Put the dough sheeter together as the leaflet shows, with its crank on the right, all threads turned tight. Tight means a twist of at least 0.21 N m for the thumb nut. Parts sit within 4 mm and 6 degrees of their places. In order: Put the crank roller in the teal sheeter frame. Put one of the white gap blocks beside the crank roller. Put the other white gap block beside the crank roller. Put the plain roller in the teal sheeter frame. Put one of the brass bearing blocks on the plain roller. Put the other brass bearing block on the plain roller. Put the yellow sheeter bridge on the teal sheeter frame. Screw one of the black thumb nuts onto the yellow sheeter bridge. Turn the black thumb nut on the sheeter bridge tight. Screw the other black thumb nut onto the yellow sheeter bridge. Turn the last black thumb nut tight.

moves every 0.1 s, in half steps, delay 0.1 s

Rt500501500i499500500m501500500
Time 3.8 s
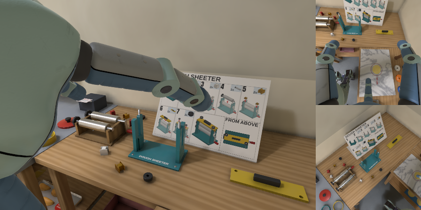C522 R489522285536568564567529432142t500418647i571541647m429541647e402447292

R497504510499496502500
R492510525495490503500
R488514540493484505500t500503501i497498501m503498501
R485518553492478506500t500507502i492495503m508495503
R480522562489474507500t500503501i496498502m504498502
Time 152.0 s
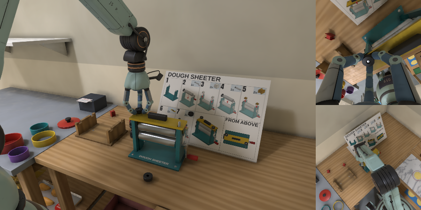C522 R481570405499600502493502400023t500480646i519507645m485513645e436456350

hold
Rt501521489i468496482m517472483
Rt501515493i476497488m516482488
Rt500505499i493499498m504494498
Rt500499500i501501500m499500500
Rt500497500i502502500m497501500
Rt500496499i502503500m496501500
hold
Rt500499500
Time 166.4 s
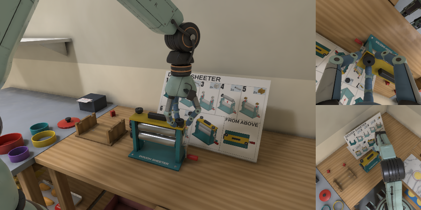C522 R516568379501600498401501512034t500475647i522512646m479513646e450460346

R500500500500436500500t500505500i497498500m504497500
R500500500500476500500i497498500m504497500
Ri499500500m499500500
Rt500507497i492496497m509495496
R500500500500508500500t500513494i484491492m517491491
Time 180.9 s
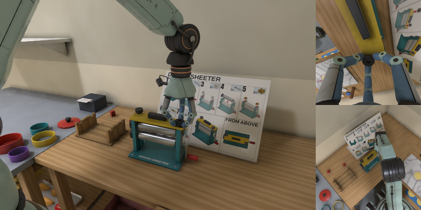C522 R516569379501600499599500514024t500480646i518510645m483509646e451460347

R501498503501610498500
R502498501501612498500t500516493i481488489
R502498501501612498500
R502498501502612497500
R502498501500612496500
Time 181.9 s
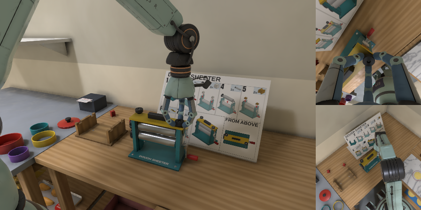C522 R516569379501600499454499411027t500479646i520511646m481511647e451460347

R500500500498518499500
R500500500499434502500m497501500
R500500500499396502500i501501500m498502500
R500500500499388502500t500499500i501501500
R500500500499390502500
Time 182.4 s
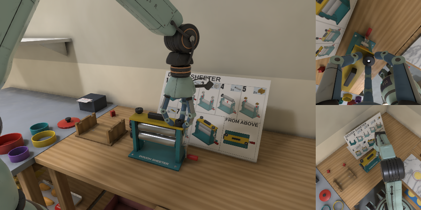C522 R516569379501600498478498402035t500475646i522513646m477513646e450460347

R500500500499390502500t500499500
R501500498499390502500t500499500i501500500
R500500500498390503500
R500500500498390503500
R500500500501388503500
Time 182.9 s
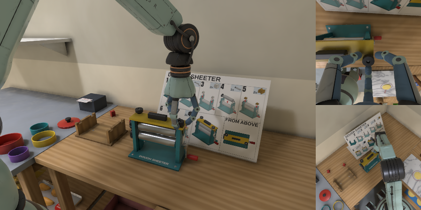C522 R516569379501600498566498425037t500473646i523513646m477513647e450460347

R500500500501388503500
R500500500499390502500
R500500500499390502500
R500500500499388502500
R500500500499388502500
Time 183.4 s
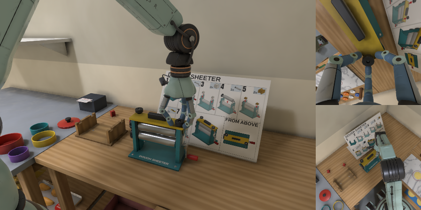C522 R516569379501600499598499519038t500473646i523513646m477513647e450460347

R500500500499388502500
R500500500499390502500
R500500500499388502500
R500500500499388502500
R500500500497388501500
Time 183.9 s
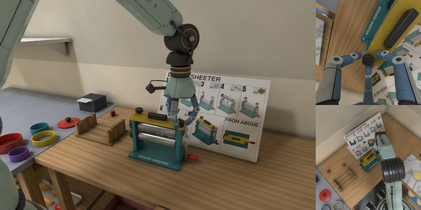C522 R516569379501600499523501597038t500473646i523513646m477513647e450460347

R500500500497388501500
R500500500499388502500
R500500500499390502500
R500500500499388502500
R500500500499388502500
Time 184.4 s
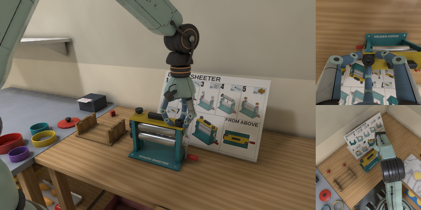C522 R516569379501600498427502569038t500473646i523513646m477513647e450460347

R500500500499388502500t500504500i496498500m504498500
R500500500499388502500
R500500500499394502500t500504500i496498500m504498500
R500500500499434502500t500504500i496498500m504497500
Rt500504500i496498500m504498500
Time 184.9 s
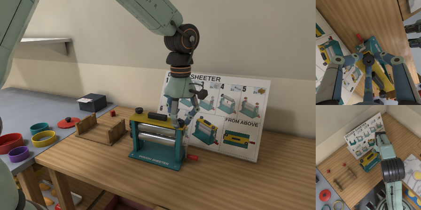C522 R516569379501600499403500477029t500477646i520512647m481511647e451460347

Rt500503499i496497498m504498498
R500500500500500500500t500509496i487492493m513493493
Rt500515492i480488488m520489488
R500500500500508500500t500513493i483489490m517490490
R500498500501544498500t500510496i486491493m513493493
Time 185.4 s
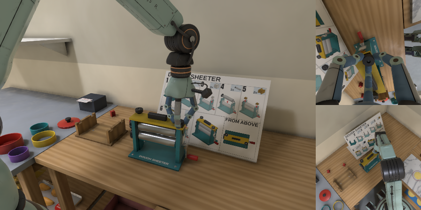C522 R516569379500600498403500475024t500480646i518511646m483510646e451460347

R500498500501582498500t500510496m514492493
R500498500501600498500t500511495i484491491m515491492
R500498500501604498500t500513494i483491491m515490491
R500498500501602498500t500514493i481490489m517489490
R500498500501604498500t500516492i479489488m519488488
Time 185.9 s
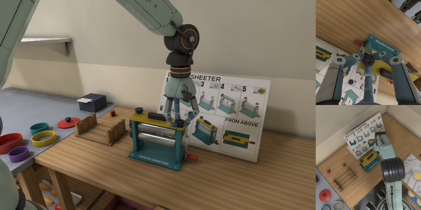C522 R516569379501600499419502559024t500480646i518510646m483510646e451460347

R500498500501604498500t500517492i478488487m520487488
R500498500501604498500m521487487
R500498500501604498500t500517491i478488487
R500498500501604498500
R500498500501604498500
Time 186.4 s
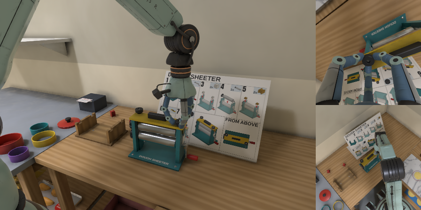C522 R516570379501600498504502600024t500480646i518510646m483510646e451460347

R500498500501604498500
R499498502501604498500
R499498502501604498500
R500498500501604498500t500518491
R500498500501604498500
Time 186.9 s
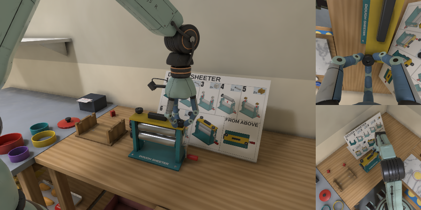C522 R516570379501600498585500553024t500480645i517510646m483510646e451460347

R499498502501604498500i478487486
R499498502501602498500m522487486
R499498502501604498500
R499498502499604497500
R499498502499606497500
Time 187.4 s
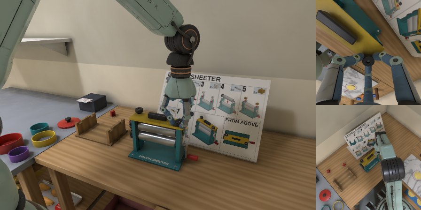C522 R516570379500600498592499460024t500480645i517510645m483510646e451460347

R499498502502606497500
R500498500502604497500
R500498500501602498500
R499498502501602498500
R499498502501604498500t500513494i483490491m517489491
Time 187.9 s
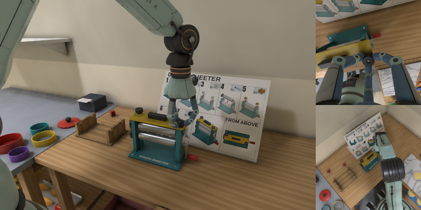C522 R516570379501600498527498404024t500480645i517510646m483510646e451460347

R500498500501604498500t500505498i494496497m506496497
R500498500499604497500t500499500i501500500m499500500
R500498500499604497500t500497500i502501500m497501500
R500500500501590498500t500497500i502502500m497501500
R500500500500516500500m498501500
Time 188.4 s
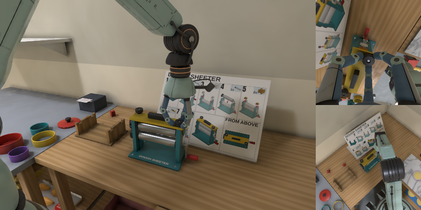C522 R516569379501600498431500427030t500477646i520511646m481511646e450460347

R500500500499438502500
R500500500499402502500t500498500i502501500m498501500
R500500500499394502500m497501500
R500500500499394502500t500498500i502501500
R500500500499394502500t500498501
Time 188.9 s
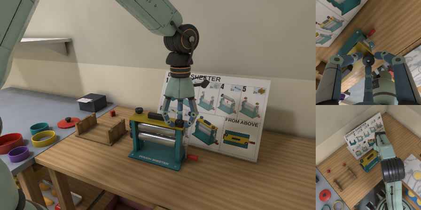C522 R516569379501600498504498400035t500474646i522513646m478513646e450460347

R500500500499394502500
R500500500499394502500
R500500500499394502500m500501500
R500500500499394502500
R500500500498396503500
